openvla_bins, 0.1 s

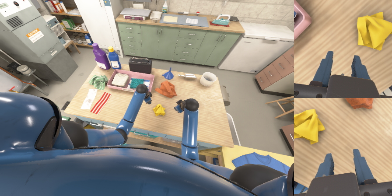R 243 70 764, -1 13 99, 82 -57 8, 41. L 13 23 845, 20 35 91, 43 81 -41, 39. Base. Camera 850, 0 -53 -85

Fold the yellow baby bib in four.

123 130 133 128 126 136 100 128 128 128 128 128 128 107 128 128 128
